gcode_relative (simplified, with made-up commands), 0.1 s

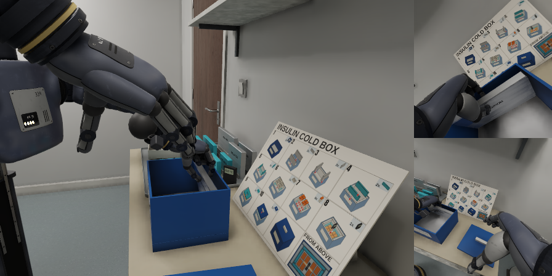R 597 -382 343, -15 37 -91, 93 38 0, 96, tips 15 -12 123, 21 106 124, 4 106 125, -13 107 122, -28 104 102. L 631 -7 134, 29 13 -95, -87 -36 -32, 10, tips 15 -29 124, 15 -64 125, 7 -45 63, -10 -42 56, -22 -42 51. Base. Camera 723 -671 435, -12 95 -27, 99 13 2

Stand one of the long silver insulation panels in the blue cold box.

T2 G91 G1 X1.0 Y0.3 Z4.2 A1.2 B-3.1 C0.0 S7.1
T2 M100 (thumb) -0.1 -2.9 1.1
T2 M100 (index) 0.0 1.8 1.1
T2 M100 (middle) 0.0 2.1 12.0
T2 M100 (ring) 0.2 1.6 10.1
T2 M100 (little) 0.3 2.2 8.5
